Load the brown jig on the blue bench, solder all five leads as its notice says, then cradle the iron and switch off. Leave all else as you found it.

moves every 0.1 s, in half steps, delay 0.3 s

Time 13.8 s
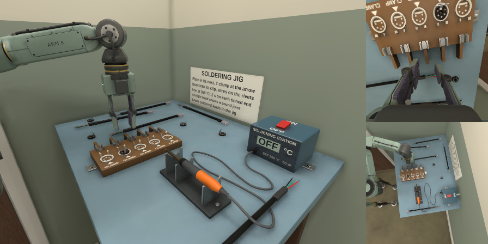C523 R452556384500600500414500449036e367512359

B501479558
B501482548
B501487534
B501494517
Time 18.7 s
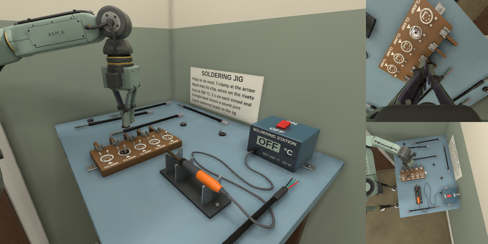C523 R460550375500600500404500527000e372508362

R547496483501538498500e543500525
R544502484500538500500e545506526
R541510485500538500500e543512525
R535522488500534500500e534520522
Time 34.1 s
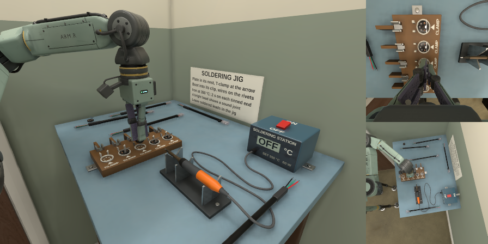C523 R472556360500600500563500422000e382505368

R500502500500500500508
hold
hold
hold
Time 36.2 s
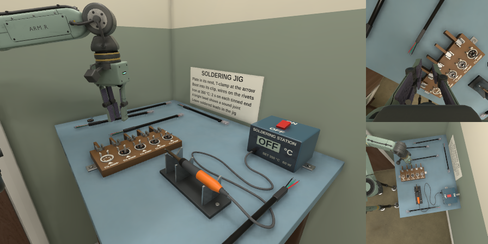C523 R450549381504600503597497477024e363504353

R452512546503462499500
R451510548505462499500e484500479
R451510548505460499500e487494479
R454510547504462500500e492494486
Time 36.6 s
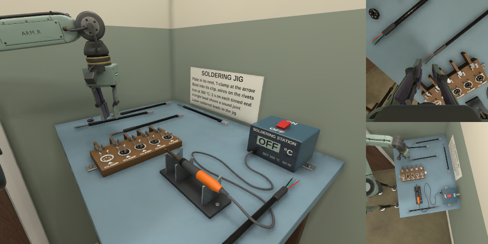C523 R441551390503600506600496502024e358505348

R452512546503462499500e494498490
R453512549503462499500
R451510548504462500500
R451510548503460502500
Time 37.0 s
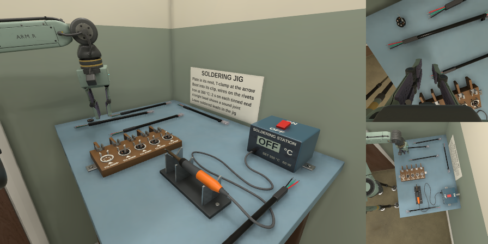C523 R430554402502600509594495533024e356504344

R452510546503462502500e503494499
R454512547503462502500e503494502
R457510542504466500500e503496502
R465508535504472500500
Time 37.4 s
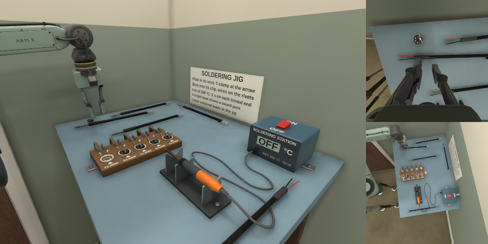C523 R419556412499599511581494559024e355505343

R474506524502480501500
R485504514502488501500
R494502506
hold
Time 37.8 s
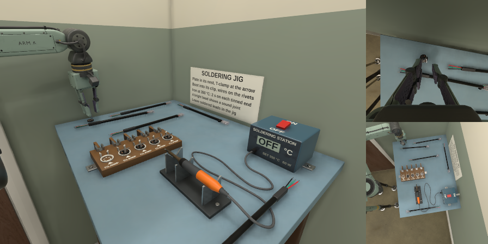C523 R411558420496599512565493576024e355504344

R500500500500500500500
hold
R501502498500498500500
R501514498500494500500
R501526498500492500500
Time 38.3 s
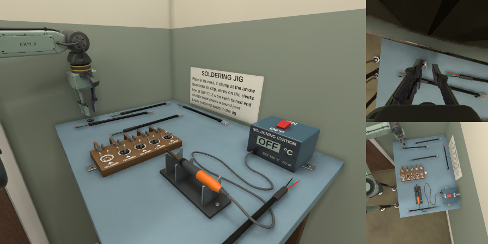C523 R408559423495599513559493580024e356505344

R500526500500494500500
R500520500500496500500
R501512498
R500506500
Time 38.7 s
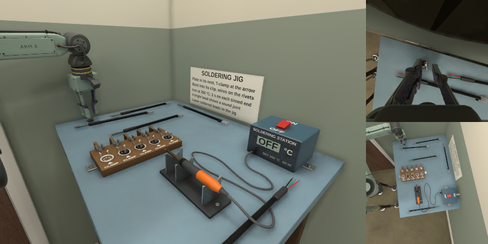C523 R408561423494599513557493582024e355506344

R500502500
hold
R500500500500500500476
hold
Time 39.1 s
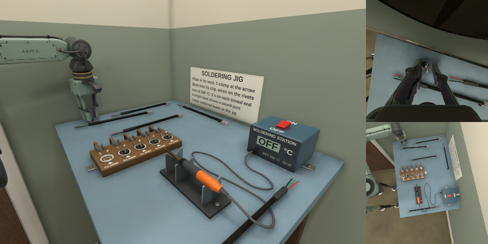C523 R408564423494599512555493583024e355507345

hold
hold
hold
hold
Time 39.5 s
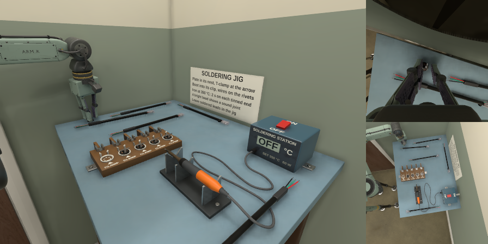C523 R408565423494599513555493583016e355507345

hold
hold
hold
hold
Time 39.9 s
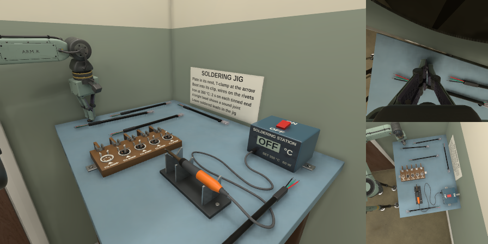C523 R408565423494599512555493583001e355507345

R503492495500504500500
R506482490500508500500
R514476476500518500500e496484486
R525476461498528499500
R529480450497534501500
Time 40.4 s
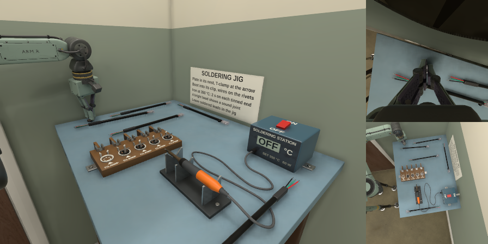C523 R408564423494599512555493583001e355507345

R532482445496538500500
R532484445496538500500e491496483
R533486443496538500500
R535488444497538501500
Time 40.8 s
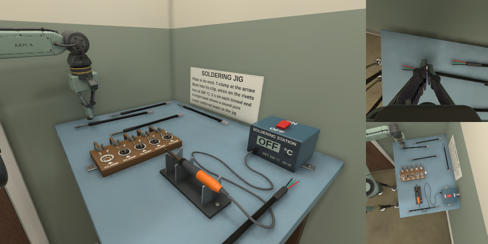C523 R413559415496599513570493571001e353505341

R536488442497538501500
R535488444496538500500
R533488443496538500500e496502495
R533488443496538500500e498500496
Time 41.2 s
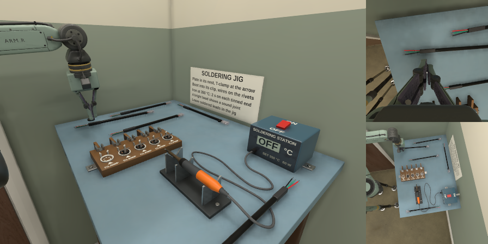C523 R420556403499599512587495548001e351505338

R535488444497540501500
R535488444497540501500
R533488443497538501500e503502506
R533488443497538501500e505498507
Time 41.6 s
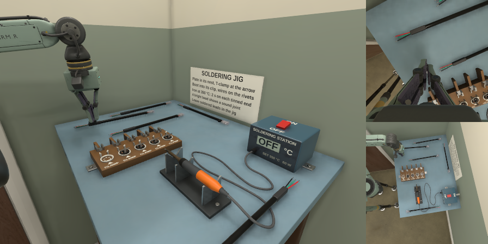C523 R428553390502600510597496522001e351505337

R532488445497538501500e509498512
R533488443497538501500
R533488443496538502500
R534488446496538502500
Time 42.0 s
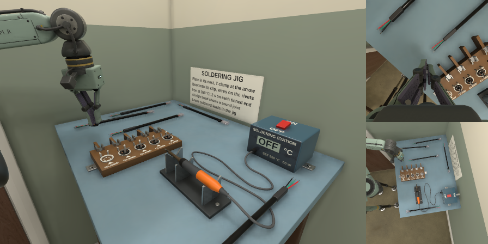C523 R435551378504600508600497493001e351506338

R535490444497538501500
R533494443499538502500e521494524
R533498443499538502500e524492526
R532506445499538502500e526498531
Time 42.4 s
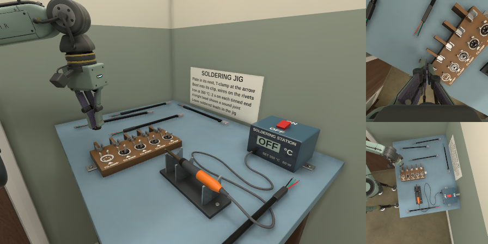C523 R442548366504600505593498465001e354506343

R531516446497538501500e528506535
R526536455497536501500e526514534
R522550466499532502500
R513548482499520502500
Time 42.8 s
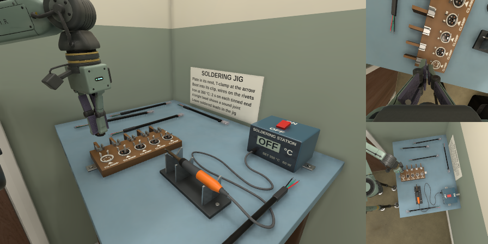C523 R450547354504600504580500439001e359505349

R505536491500510500500
R501520498
R498510499500502500510
R499504502500500500508
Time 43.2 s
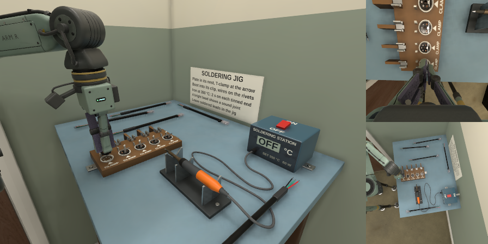C523 R454557346502600502564500423001e364508355

hold
hold
hold
hold
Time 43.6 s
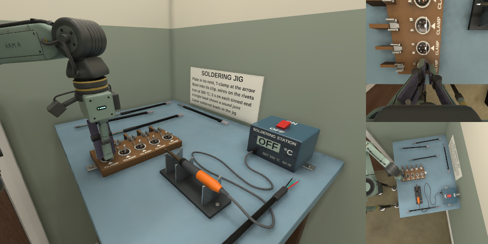C523 R454559346503600502563500422006e363510356

hold
hold
hold
hold
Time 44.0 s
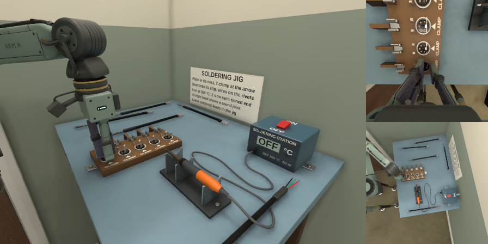C523 R454559346503600502563500422014e363510356

hold
hold
hold
R500488500
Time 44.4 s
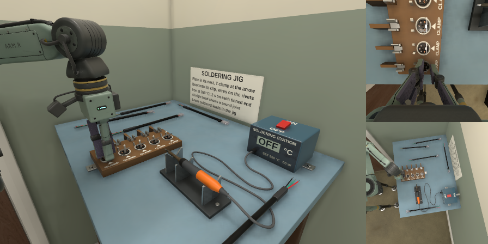C523 R454559346503600502563500422014e363510356

R498476503500500500522
R490464522500502500500
R478460542
R464474569499502502500e472514477
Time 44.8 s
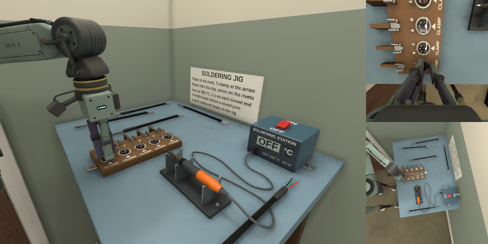C523 R454558346503600502563500422014e363509356

R455494589499504502500e467502462
R450508598499504502500e467508465
R448514601501504503500e474500469
R449516602501504503500e483490474
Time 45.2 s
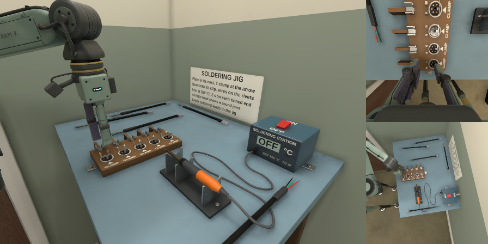C523 R450551355503600502562500422036e360511353

R451516599501504503500e489500487
R448516601502504501500e494516499
R449518600502504501500e499522509
R448518601501504503500e504518514
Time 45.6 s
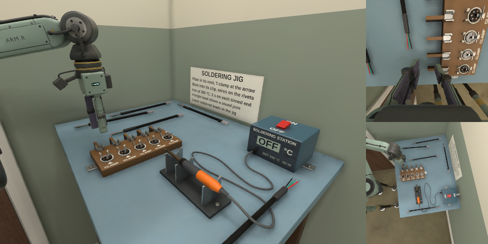C523 R439554376502600500560499420036e354511346

R452518597e511512518
R458514589502504501500e514490513
R463512576503504502500e514478508
R473508554e511486509
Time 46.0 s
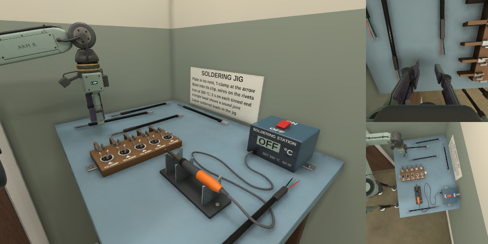C523 R428557397501600499557499418036e354515347

R485506533e508498510
R493504517502500501500
hold
hold
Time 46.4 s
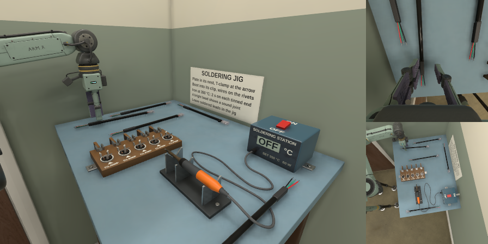C523 R420560413501600499555499417036e357513350

hold
R502512501500498500500
R502526501500496500500
R502530501
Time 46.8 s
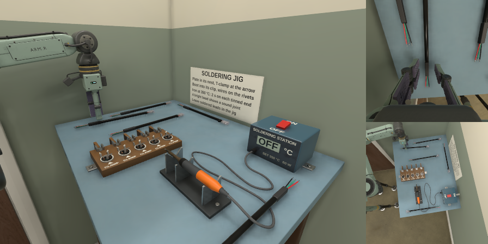C523 R419560415500600500555500417036e357513350

R500522500500498500464
R500512500
hold
R500502500
